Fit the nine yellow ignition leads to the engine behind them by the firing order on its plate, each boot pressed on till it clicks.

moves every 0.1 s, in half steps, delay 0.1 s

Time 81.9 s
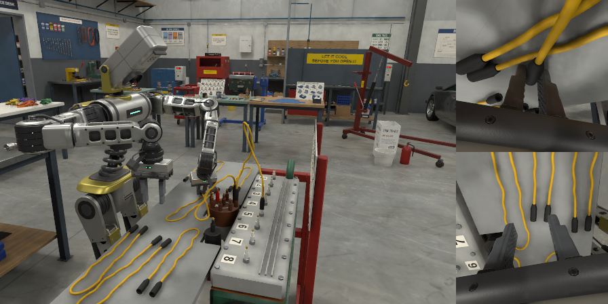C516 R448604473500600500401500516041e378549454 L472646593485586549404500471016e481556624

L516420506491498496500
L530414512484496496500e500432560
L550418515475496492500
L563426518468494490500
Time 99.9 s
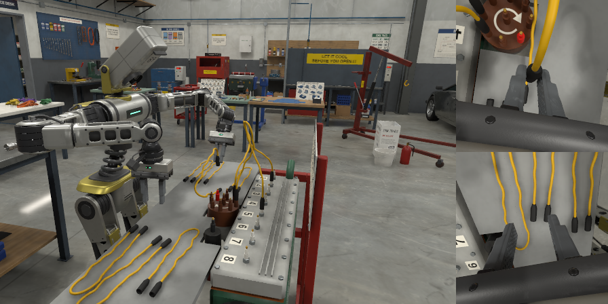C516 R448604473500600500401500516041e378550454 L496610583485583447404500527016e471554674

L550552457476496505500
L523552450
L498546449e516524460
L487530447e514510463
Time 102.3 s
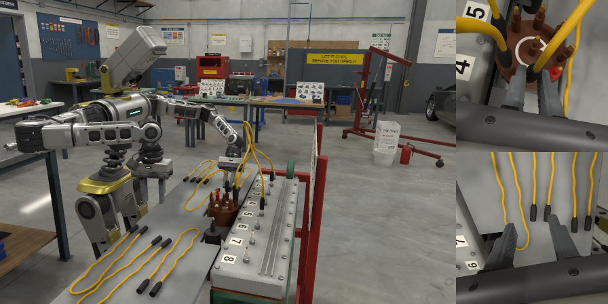C516 R447604473500600500401500516041e378550454 L502630565484574435403501524016e476568661

hold
hold
hold
L501512502
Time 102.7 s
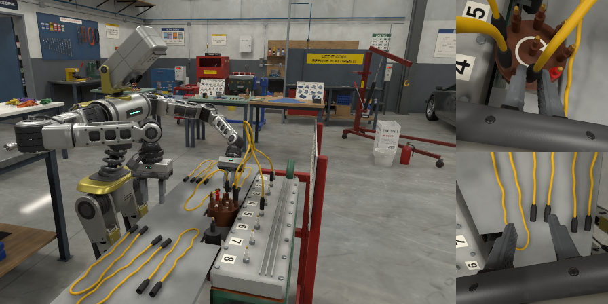C516 R447604473500600500401500516041e378550454 L502630565484574435403501524016e476568661

L501522502
L501534502
L499536502
L499542502
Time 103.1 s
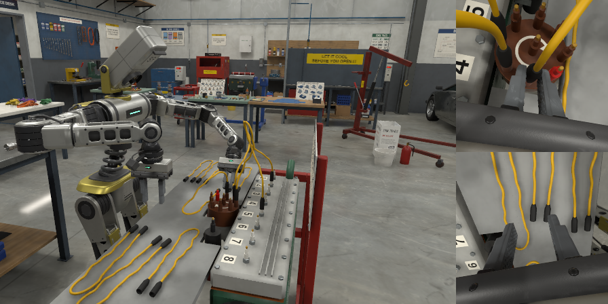C516 R447603473500600500401500516041e378550454 L502631565484573434403501525016e476570660

L499544502
L501542502
hold
L501538502
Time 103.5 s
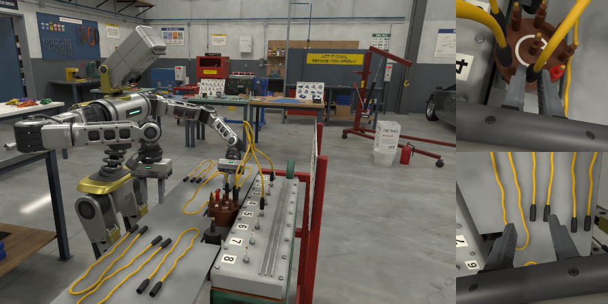C516 R447603473500600500401500516041e378550454 L502632565484573433403501525016e476571660

L499528502
L499516502e505490495
L501504502
L501496502
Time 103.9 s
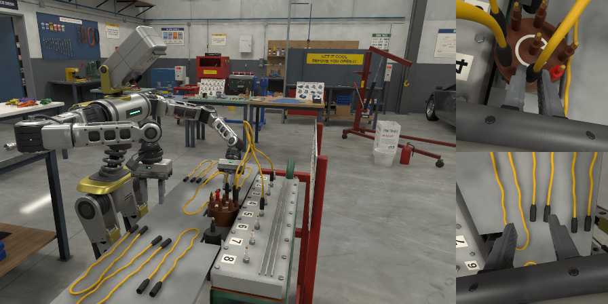C516 R447604473500600500401500516041e378550454 L502632565484574434403501525016e476569660

L501494502
hold
hold
hold
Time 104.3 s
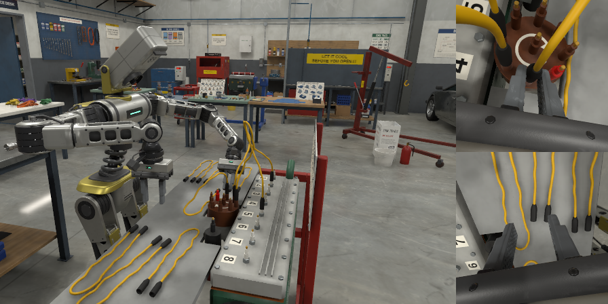C516 R448604473500600500401500516041e378550454 L502632565484575435403500525016e476568660

L501494502500500500511
hold
hold
hold
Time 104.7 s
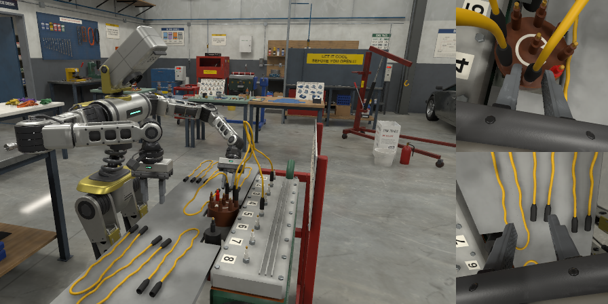C516 R448604473500600500401500516041e378550454 L502631566484575435403500525027e476568660

L501498502
L503484518
L508466535
L512446549
L511430553502500499500
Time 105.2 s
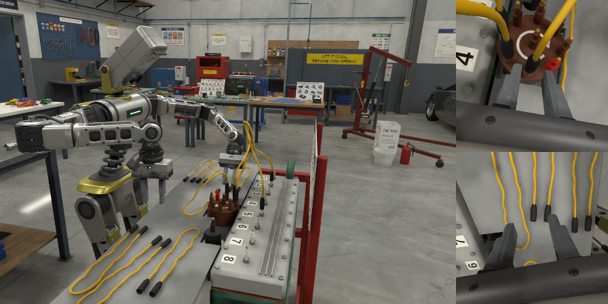C516 R448604473500600500401500516041e378550454 L504625572484575435403500524027e474565666

L490426553510502499500
Re500502500 L466430549518504497500e482440540
L442446543527506492500
R501500504 L431464536533502491504
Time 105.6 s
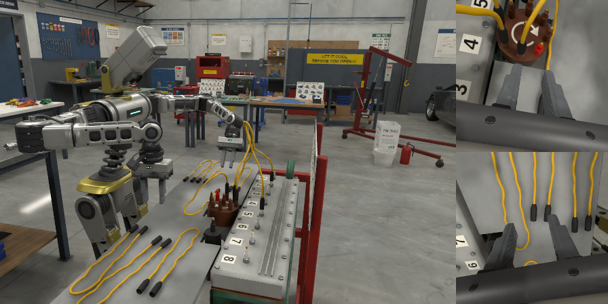C516 R448604473500600500401500516041e378550454 L497610583485583445404500527027e470553675

R509500525 L446476538528488494500
R518500551 L471484544520476497503
R527498575e554480506 L491490548514468498500
R532498593500502500500 L501490548513464501503
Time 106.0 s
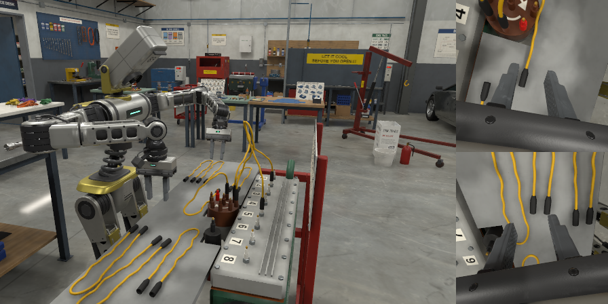C516 R451603483500600500401500516041e385548455 L490606592496591458401501511034e465547681

R536498598 L502492545511464501500
R534500600502502499500 L502494545511464501500
R536500600504502499500 L502494545511464501500
R536500600504502499500 L502494545509464504503
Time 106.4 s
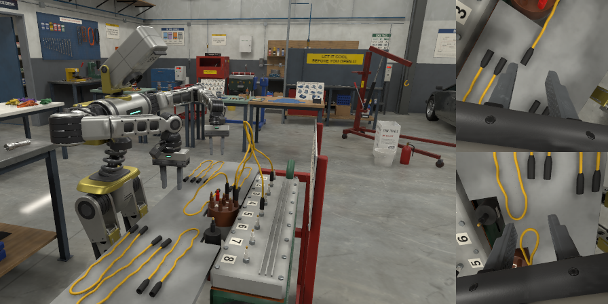C516 R459603505500600501402500518041e403544459 L490604602506594466401500484037e460546687

R536500598504502499500e582484539 L503498547509464504500e478490519
R536498600506502498500e579484546 L503498547511464503500e480490518
R536498600506504498500 L500498546509464504500
R536500600506504498500 L500500546509464504500
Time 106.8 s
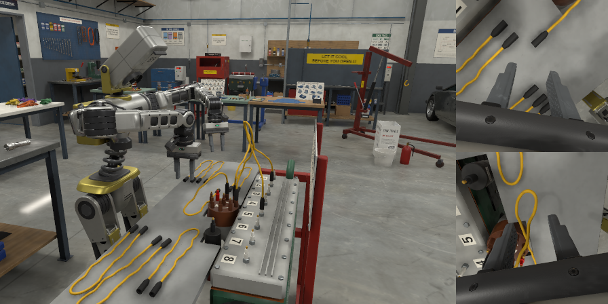C516 R467603526501600504402500520041e420542469 L490604612511596475409500458040e455545692

R534504600508504498500 L503500547510464506500
R534506600510504497503 L502500545508464506500
R536510600510504497500 L502500545508464506500
R536516600512504497506e554506566 L500500546508466508500
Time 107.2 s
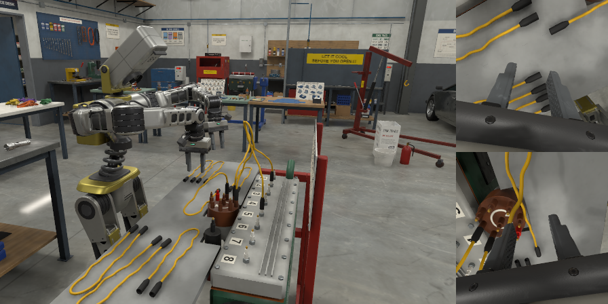C516 R475605551502599510403500523048e435543482 L491603623513598486426500432040e452546695

R536522598513502496500e547514564 L502502545508464508500
R535528596515502496507 L502502545507464509500
R535538594515502496500 L501500548507464509500
R535544594517502495507 L501500548507464509500
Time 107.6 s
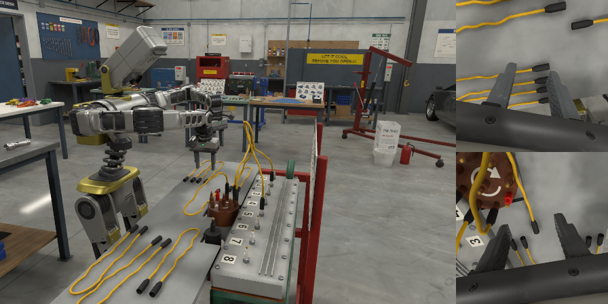C516 R482611569504598520403499525055e444548496 L491604632510599493444499417040e448547697

R532550591519502495500 L502502545505464509500
R532552586519500493507 L502502543505464509500
R530558579517500493500 L500502544505466509500
R526562570515500494500 L500502544503466510500
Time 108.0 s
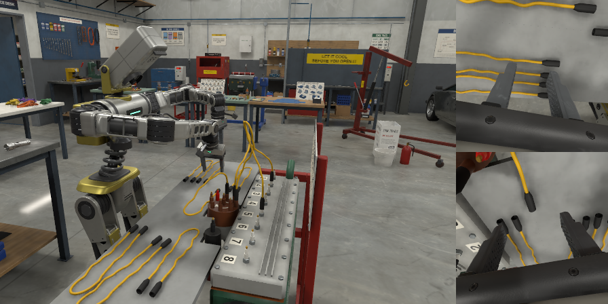C516 R488622588508594532403500525069e449558509 L491604642504600498468499405040e445549700

R516560543510500497500 L502502537502472508500
R509554518506500498500 L501502527502480506500
R505532503 L499500513501490502500
L501500504500496500500
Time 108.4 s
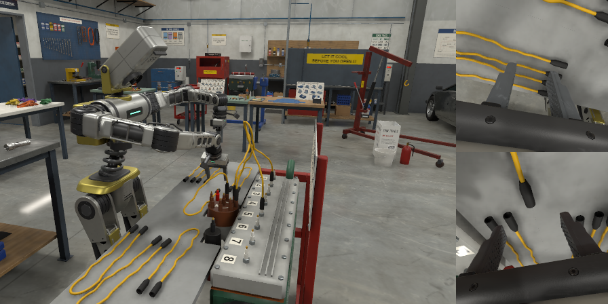C516 R491632595509592537403499526069e450566514 L492604648500600499484499401040e442550701

hold
hold
R503526503500498500478
R504550507500496500463
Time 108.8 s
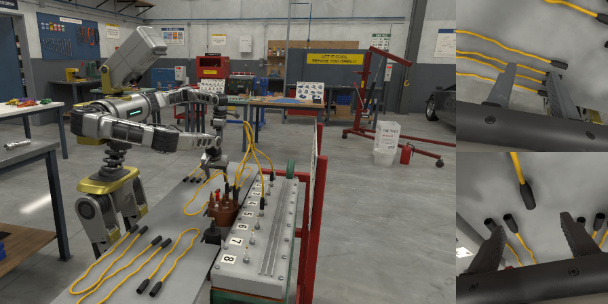C516 R491634595509592537403500525049e449567515 L492604648500600499484499401040e443550701

R503560510
R502556508501498498500
R501548504
R500536500
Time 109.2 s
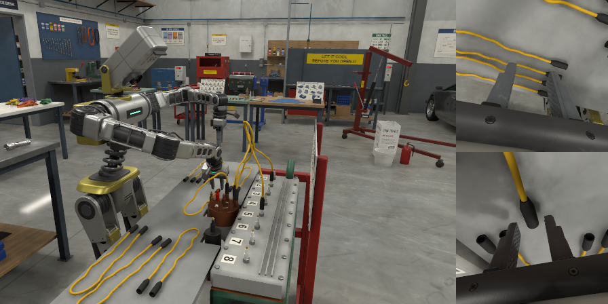C516 R492646597509592538403500523032e448574518 L492604648500600499484499401040e443550701

R500520500
hold
hold
R500500500500500500468
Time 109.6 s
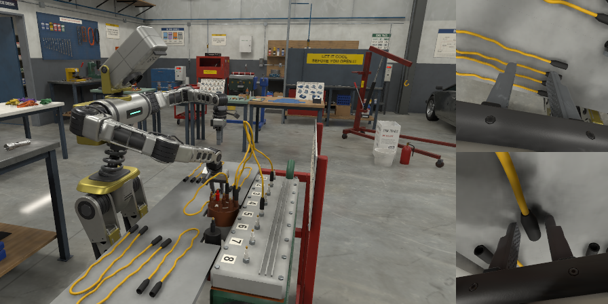C516 R492649597509592538403500523032e448576519 L492604648500600499484499401040e443550701

hold
hold
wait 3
R500472500
R499442498
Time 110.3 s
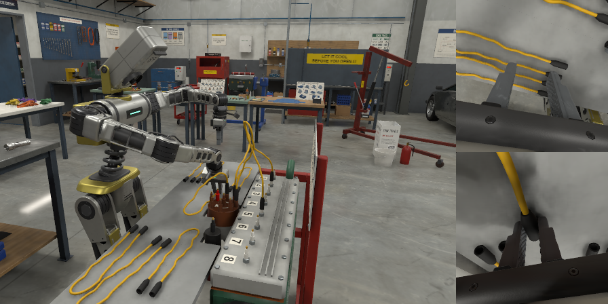C516 R491648596509592538403500523017e448575518 L492604648500600499484499401040e443550701

R504420491494496502500
R505410482490492503500
R508404471485486504500
R512404461481482505500
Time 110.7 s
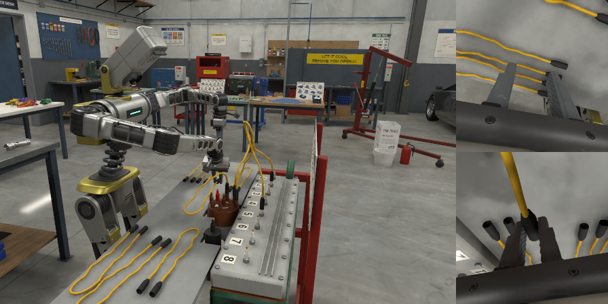C516 R492630594507594534402501519017e450563516 L492604648500600499484499401040e443550701

R513402459478482504500
R513402457478482502500
R513402457478480502500
R512404455475480501500
